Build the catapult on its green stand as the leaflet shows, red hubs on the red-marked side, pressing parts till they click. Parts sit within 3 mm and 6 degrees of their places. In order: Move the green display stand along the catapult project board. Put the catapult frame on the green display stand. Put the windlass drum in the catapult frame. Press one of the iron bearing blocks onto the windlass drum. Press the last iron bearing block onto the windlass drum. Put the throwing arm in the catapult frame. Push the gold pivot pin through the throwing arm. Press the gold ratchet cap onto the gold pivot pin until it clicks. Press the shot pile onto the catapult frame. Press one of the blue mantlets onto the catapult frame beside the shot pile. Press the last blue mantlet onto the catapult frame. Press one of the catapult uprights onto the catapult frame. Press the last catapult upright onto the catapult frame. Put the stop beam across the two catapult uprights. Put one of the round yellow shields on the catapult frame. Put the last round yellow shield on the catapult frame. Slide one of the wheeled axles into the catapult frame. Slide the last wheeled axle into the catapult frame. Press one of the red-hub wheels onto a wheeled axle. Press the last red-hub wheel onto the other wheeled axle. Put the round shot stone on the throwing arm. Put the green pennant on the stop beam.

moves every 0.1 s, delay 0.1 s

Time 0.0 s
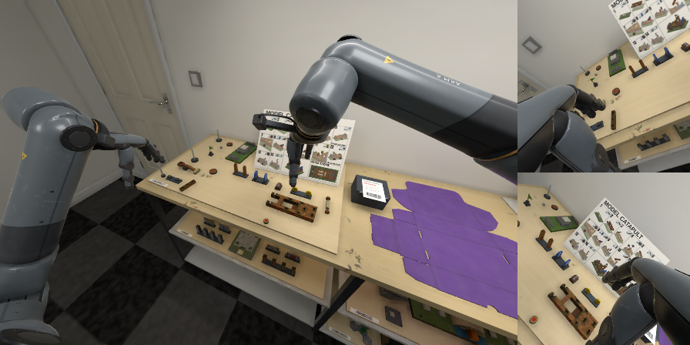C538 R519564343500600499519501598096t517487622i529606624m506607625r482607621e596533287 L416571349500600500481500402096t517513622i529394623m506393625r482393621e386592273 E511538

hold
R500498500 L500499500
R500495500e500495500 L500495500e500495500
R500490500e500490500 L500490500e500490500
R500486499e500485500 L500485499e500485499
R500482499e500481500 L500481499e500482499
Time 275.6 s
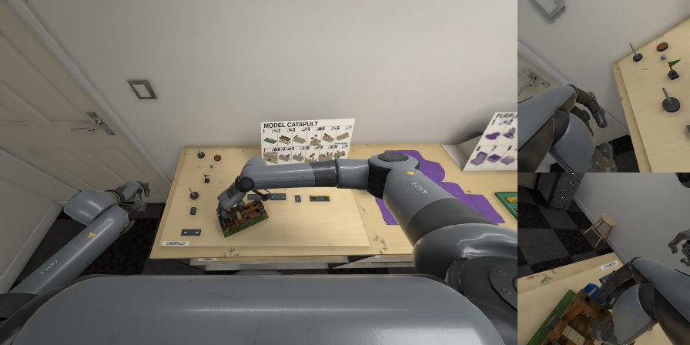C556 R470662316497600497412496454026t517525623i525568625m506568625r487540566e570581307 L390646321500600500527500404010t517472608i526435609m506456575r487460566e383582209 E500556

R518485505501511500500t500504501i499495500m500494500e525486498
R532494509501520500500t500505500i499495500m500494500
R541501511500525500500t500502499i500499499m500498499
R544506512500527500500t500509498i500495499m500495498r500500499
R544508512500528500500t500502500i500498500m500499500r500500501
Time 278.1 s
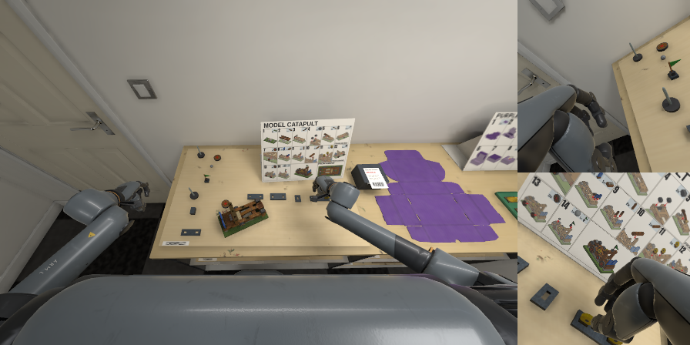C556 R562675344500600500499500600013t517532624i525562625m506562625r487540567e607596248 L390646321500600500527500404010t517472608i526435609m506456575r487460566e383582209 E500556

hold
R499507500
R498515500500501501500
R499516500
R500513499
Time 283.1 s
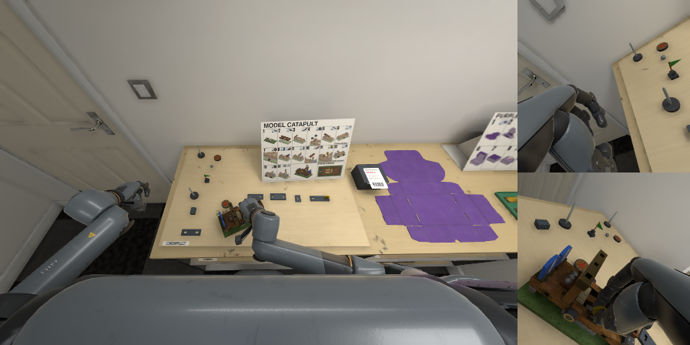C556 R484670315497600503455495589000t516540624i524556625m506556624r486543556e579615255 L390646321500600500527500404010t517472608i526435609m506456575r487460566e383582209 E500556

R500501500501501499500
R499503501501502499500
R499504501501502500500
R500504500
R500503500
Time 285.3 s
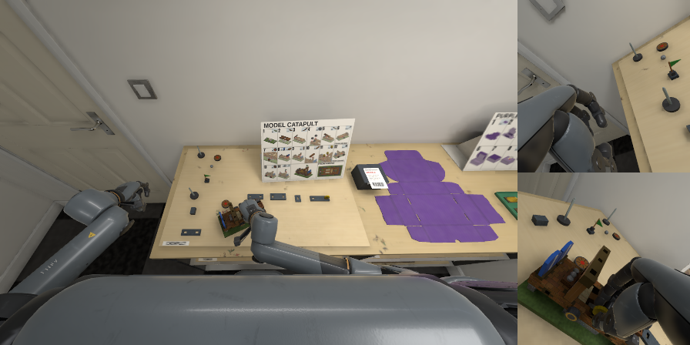C556 R484673315498600505457494590011t516534624i525561625m506561624r487542557e577616254 L390646321500600500527500404010t517472608i526435609m506456575r487460566e383582209 E500556

Rt501498500r500498506
Rr500499505
hold
Rr500500502
hold
Rr500500501
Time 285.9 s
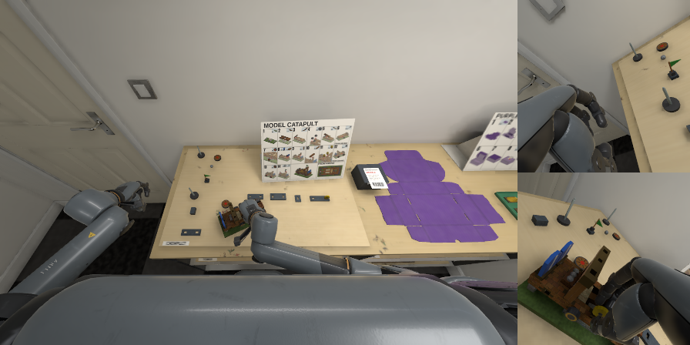C556 R484673315497600505457494590016t517530624i525563625m506563624r487540566e577616254 L390646321500600500527500404010t517472608i526435609m506456575r487460566e383582209 E500556

R501498500
R501490500
R505483501500501499500t500502500i500499500
R519484506499503499500i500498500m500499500e515494501
R534490510499505500500e524489498
R544496513499506500500e529487494
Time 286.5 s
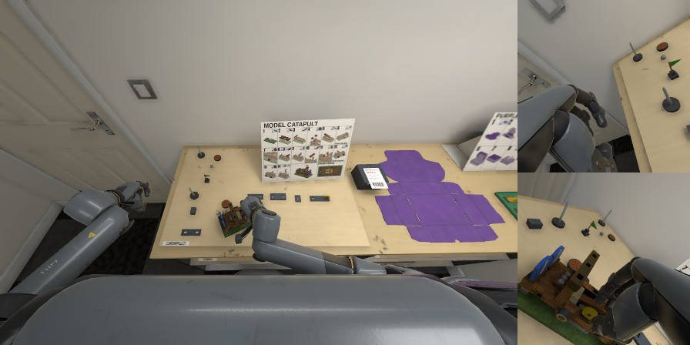C556 R488667316498600505459495591014t517532624i525562625m506563624r487540567e581615254 L390646321500600500527500404010t517472608i526435609m506456575r487460566e383582209 E500556

R549501515499506500500e529486491
R550503515499507500500e527484491
R549503515500507499500e525483492
R549502515500507499500
R549503515499507500500
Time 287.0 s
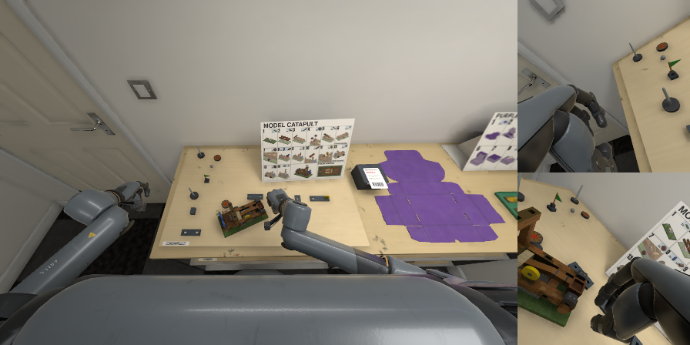C556 R514667324499600504470496595013t517532624i525561625m506562624r487540567e596607250 L390646321500600500527500404010t517472608i526435609m506456575r487460566e383582209 E500556

R549503515499507500500
R550504514499507500500
R550503515499507500500e518481497
R549503515499507499500e517481499
R549502515500507499500e514482499
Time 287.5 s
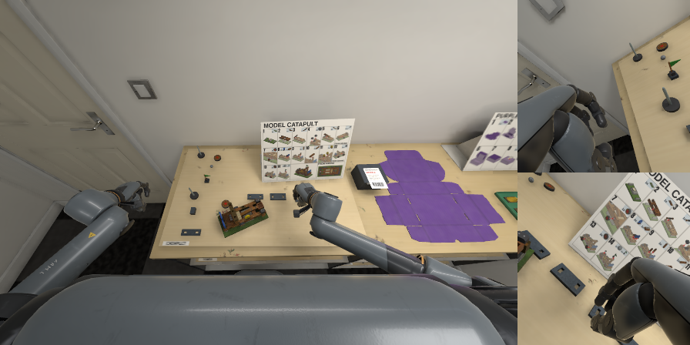C556 R541669332499600501483498599013t517532624i525561625m506562624r487540567e607597246 L390646321500600500527500404010t517472608i526435609m506456575r487460566e383582209 E500556

R549503514500507500500
R548503514499506500500
R545503514499506500500
R538504512500506500500
R530506509500504500500
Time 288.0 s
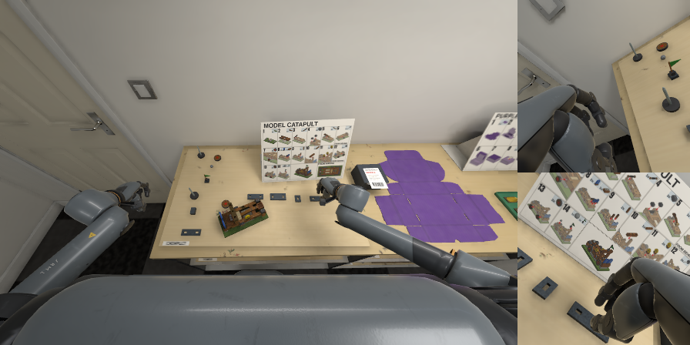C556 R567671341499600500496500600013t517532624i525561625m506562624r487540567e613588246 L390646321500600500527500404010t517472608i526435609m506456575r487460566e383582209 E500556

R519508506500502499500
R509510503500502499500
R503508500
R501503500500500500500
hold
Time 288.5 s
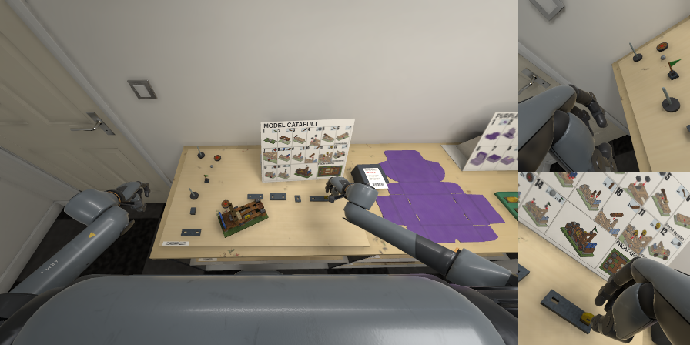C556 R577675343500600500501500600013t517532624i525561625m506562624r487540567e613589246 L390646321500600500527500404010t517472608i526435609m506456575r487460566e383582209 E500556

hold
R500507500
R499514501
R499515501
R500512500
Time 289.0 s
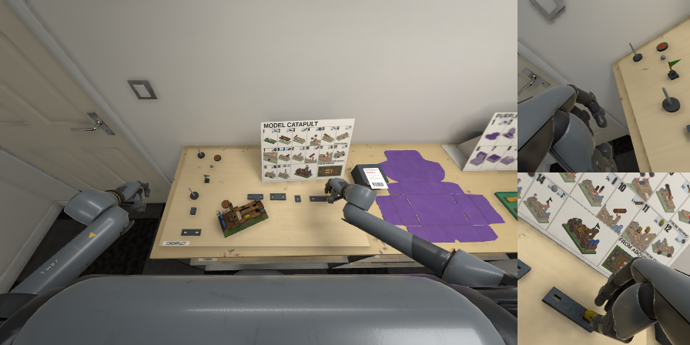C556 R577678344500600500500500600013t517532624i525561625m506562624r487540567e612591247 L390646321500600500527500404010t517472608i526435609m506456575r487460566e383582209 E500556

R500510500
R500508500
R500504500
hold
hold
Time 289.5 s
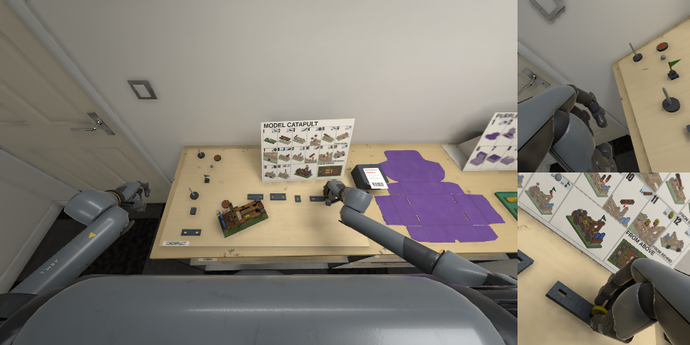C556 R576683344500600500500500600013t517532624i525561625m506562624r487540567e609594247 L390646321500600500527500404010t517472608i526435609m506456575r487460566e383582209 E500556

Rt500503500i500496500m500497500
Rt500506500i499494500m500495500
Ri499494500m500495500
Rt500506500i499494500m500495500
R500499500t500502500m500495500
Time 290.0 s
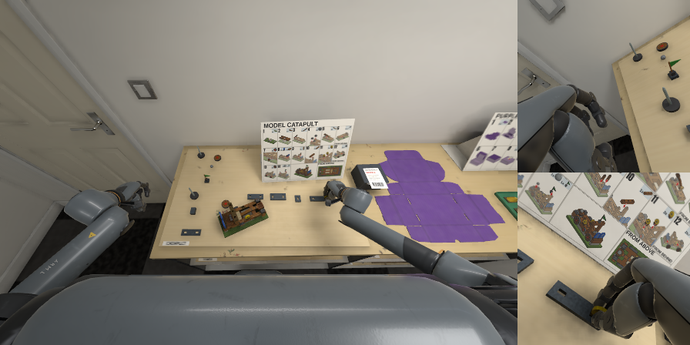C556 R576683344500600500500500600003t517537624i524556625m506557625r487540567e609594247 L390646321500600500527500404010t517472608i526435609m506456575r487460566e383582209 E500556

R500496500t500505498i500496498m500498499
R500493500t501513495i500494497m500496497r500500498
R501488500t502520492i499491496m500494496r500500497e508490502
R500485500t503521492i499490496m500492496
R500490500i499489496r500500497
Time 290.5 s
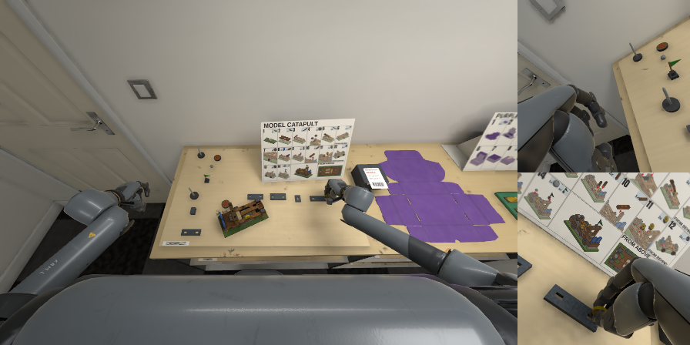C556 R577679344500600500500500600000t517539623i524555625m506556624r487540564e611591247 L390646321500600500527500404010t517472608i526435609m506456575r487460566e383582209 E500556

Rt503519493r500500497
hold
R500499500i499488495r500500497
hold
R500498500
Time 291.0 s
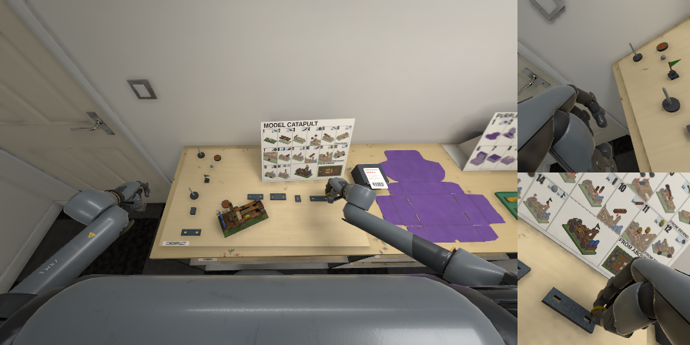C556 R577677344500600500500500600000t517539623i524555625m506556624r487540560e612589247 L390646321500600500527500404010t517472608i526435609m506456575r487460566e383582209 E500556

R500489500r500501498
R499477500
R493466499500499500500
R484462497500497500500r500501499
R468472494500496500500
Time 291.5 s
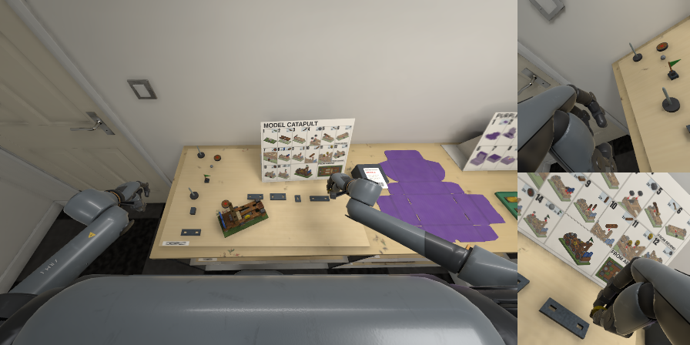C556 R574666343500600500499500600000t517539623i524555625m506556624r487541558e615584247 L390646321500600500527500404010t517472608i526435609m506456575r487460566e383582209 E500556

R453487492500494500500
R445496492501493500500e489518509
R444499492501494500500
R444500492500494500500
R445500491500493500500
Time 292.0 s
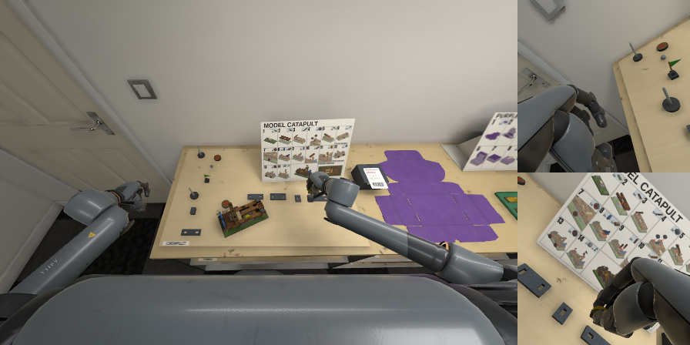C556 R548660339500600501488499599000t517539623i524555625m506556624r487542557e612589250 L390646321500600500527500404010t517472608i526435609m506456575r487460566e383582209 E500556

R445500491501493501500
R445500491501493501500e476523514
R445500491501493500500e474521516
R444500491501493500500e472520516
R444500491501494501500e469519515
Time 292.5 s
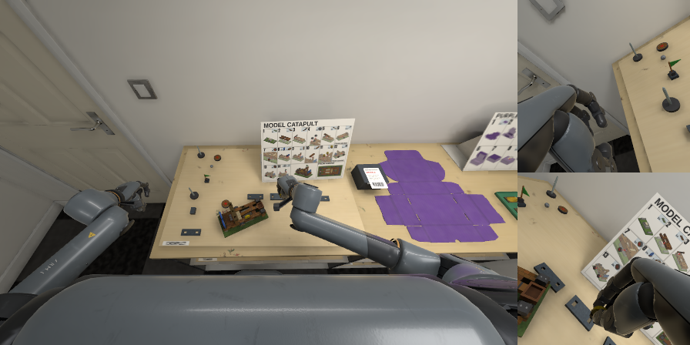C556 R517660334499600503475497597000t517539623i524555625m506556624r487542557e599602257 L390646321500600500527500404010t517472608i526435609m506456575r487460566e383582209 E500556

R445500491500494501500e468518515
R446500491500493501500e466516516
R446500491501493501500e465514515
R452503492501494500500e467511512
R460508493501495500500e471508509
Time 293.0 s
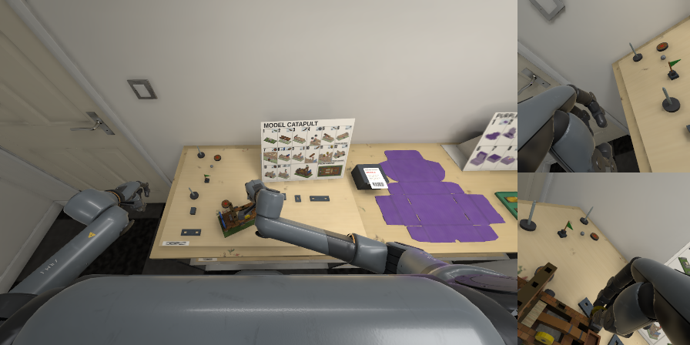C556 R487660329498600504463496593000t517539623i524555625m506556624r487542557e581612265 L390646321500600500527500404010t517472608i526435609m506456575r487460566e383582209 E500556

R477515496e483505504
R492519499500499501500
R500519499
R501514499
R501508500
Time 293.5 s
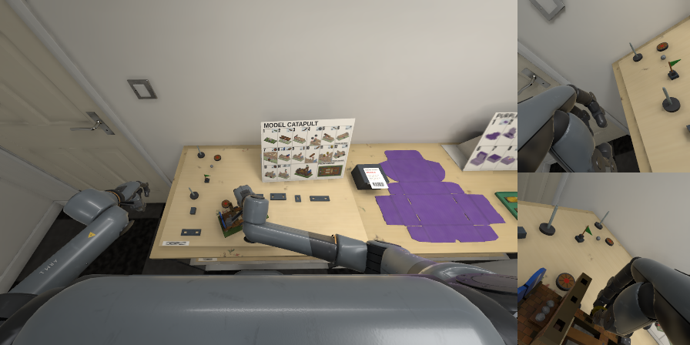C556 R479669327498600504460495592000t517539623i524555625m506556624r487542557e572614267 L390646321500600500527500404010t517472608i526435609m506456575r487460566e383582209 E500556

hold
hold
hold
R500501500
R500502500500501499500
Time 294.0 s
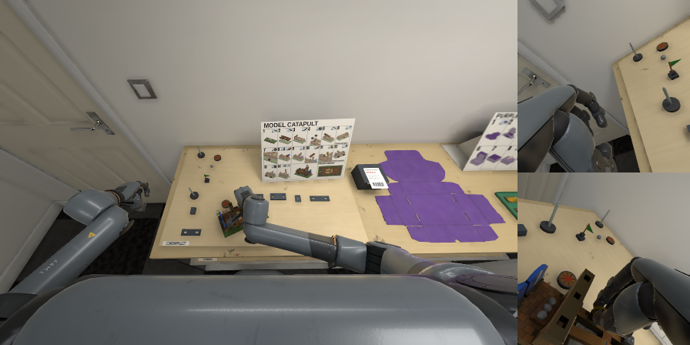C556 R479670327498600504460495592000t517539623i524555625m506556624r487542557e572615267 L390646321500600500527500404010t517472608i526435609m506456575r487460566e383582209 E500556

R500504500
R500504500
R500503499
R500502499
R500504500
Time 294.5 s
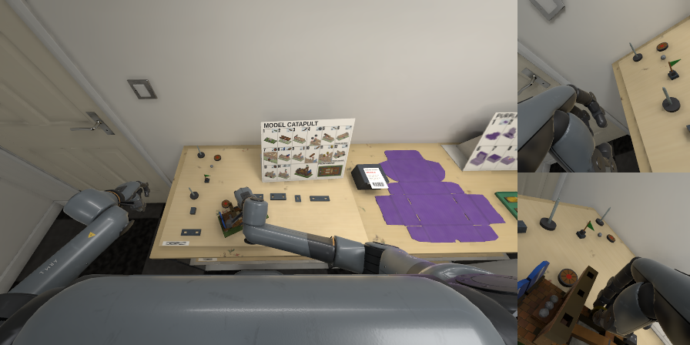C556 R479672327499600504461496592000t517539623i524555625m506556624r487542557e571615266 L390646321500600500527500404010t517472608i526435609m506456575r487460566e383582209 E500556

R500506500
hold
Rt504519492r500501499
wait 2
R500501499
R500500499t503514495i499491497m500494497
